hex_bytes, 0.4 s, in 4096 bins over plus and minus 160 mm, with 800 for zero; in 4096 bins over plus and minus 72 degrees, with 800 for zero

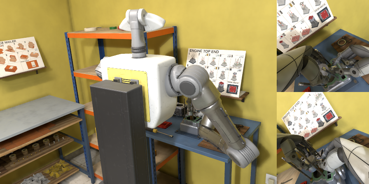R 323 675 1532, -51 34 79, 84 1 54, 1, tips 16 38 134, 17 62 135, 7 48 68, -12 47 61. L 298 652 1569, -1 99 -12, -68 -10 -73, 43, tips 13 -18 134, 25 -74 136, 6 -80 135, -11 -74 131. Base. Camera 817, -2 31 95, 100 8 0

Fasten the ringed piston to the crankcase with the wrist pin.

80181080A82A7FC7E8FFF800800800800800800800800800800800800800800800800800800BA2800800800800800800800800800800800800800800800
